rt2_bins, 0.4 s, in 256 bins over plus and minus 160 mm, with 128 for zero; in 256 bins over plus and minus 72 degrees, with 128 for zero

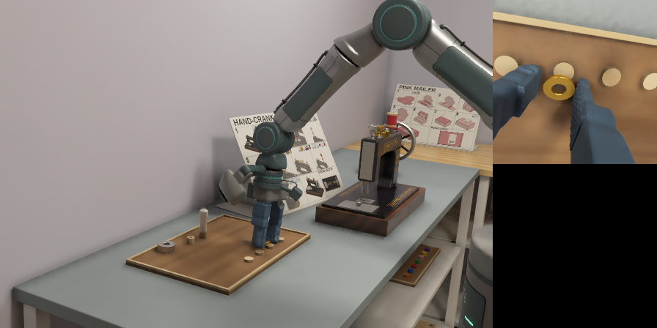R 612 -155 22, 7 11 -99, 51 85 13, 38. Base. Camera 514 1173 521, 10 -97 -23, -99 -12 5

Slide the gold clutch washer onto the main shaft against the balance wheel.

0 128 128 131 128 128 128 178 128 128 128
